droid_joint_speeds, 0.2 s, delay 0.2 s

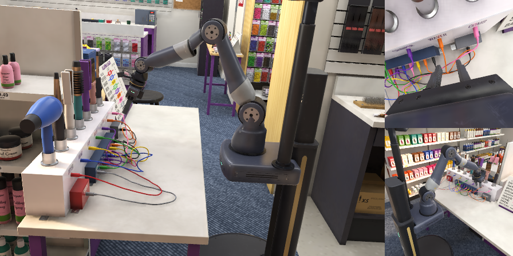R joints 14 37 78 6 46 -18, 610 -114 161, 34 0 -94, 1 -100 0, 36. Torso joints 523. Base. Camera 350 1421 661, -3 -94 -35, -100 0 7

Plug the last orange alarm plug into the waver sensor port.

[0.49, -0.45, 0.58, 0.23, -0.05, -0.63, 0.46, 0.000, 0.000, 0.000, 0.00]
